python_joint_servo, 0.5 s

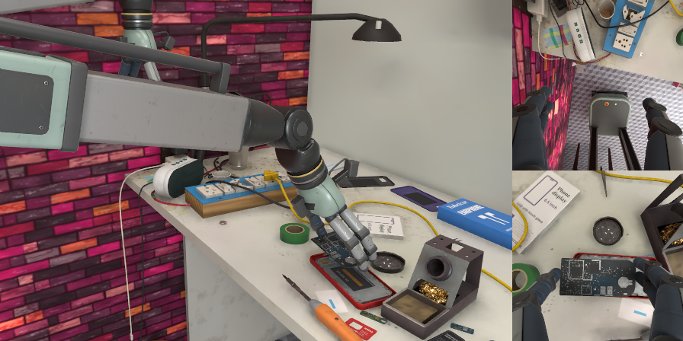R joints 5 77 191 -8 -50 102, 752 -262 50, 45 -15 -88, -24 -97 5, 104, tips 0 -61 145, 12 59 147, -12 61 147. L joints 0 98 170 0 -98 90, 635 173 239, 0 0 -100, 0 -100 0, 126, tips 0 75 145, 12 -74 147, -12 -74 147. Torso joints 646. Camera 148 -692 440, 64 69 -34, 73 -68 1
right.servo_j([0.092, 1.339, 0.191, -0.147, -0.865, 1.775])
right.gripper.move(0.104)
right.move_thumb(0.000, -0.061, 0.145)
right.move_index(0.012, 0.059, 0.147)
right.move_middle(-0.012, 0.061, 0.147)
left.servo_j([0.006, 1.703, 0.170, 0.000, -1.703, 1.565])
left.gripper.move(0.126)
left.move_thumb(0.000, 0.075, 0.145)
left.move_index(0.012, -0.074, 0.147)
left.move_middle(-0.012, -0.074, 0.147)
torso.move(0.646)

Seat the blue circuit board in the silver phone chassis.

right.servo_j([0.143, 1.323, 0.192, -0.147, -0.852, 1.759])
right.gripper.move(0.099)
right.move_thumb(0.000, -0.059, 0.146)
right.move_index(0.012, 0.058, 0.147)
right.move_middle(-0.012, 0.059, 0.147)
